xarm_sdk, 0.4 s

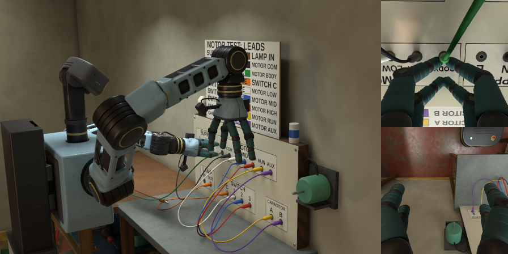R 319 -419 384, 0 0 -100, 0 100 0, 112, tips 19 -66 131, 19 66 131, -19 66 131, -19 -66 131. L 583 122 236, 98 0 -21, 0 100 0, 3, tips 18 9 130, 19 -10 130, -19 -6 132, -19 4 133. Base. Camera -310 -1424 691, 45 87 -20, 88 -46 -3
right.set_servo_cartesian([318.5, -419.1, 384.1, 179.9, 0.0, -180.0])
right.set_gripper_position(850)
right.move_thumb(18.6, -65.9, 131.1)
right.move_index(18.6, 65.7, 131.2)
right.move_middle(-18.6, 65.7, 131.2)
right.move_ring(-18.6, -65.7, 131.2)
left.set_servo_cartesian([583.0, 122.2, 235.9, 179.5, 77.9, 179.5])
left.set_gripper_position(21)
left.move_thumb(18.2, 8.9, 130.5)
left.move_index(18.6, -10.0, 130.4)
left.move_middle(-18.6, -5.9, 132.1)
left.move_ring(-18.6, 3.9, 132.5)
base.move(0.0, 0.0, 0.0)

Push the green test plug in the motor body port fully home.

right.set_servo_cartesian([318.9, -419.6, 383.6, 179.9, -0.1, -180.0])
left.set_servo_cartesian([598.2, 121.7, 235.0, 179.6, 77.9, 179.6])
left.set_gripper_position(3)
left.move_thumb(18.5, -15.6, 115.6)
left.move_index(18.6, 25.6, 105.4)
left.move_middle(-18.6, 32.3, 101.0)
left.move_ring(-18.6, -35.1, 99.2)
base.move(0.1, -0.1, 0.0)
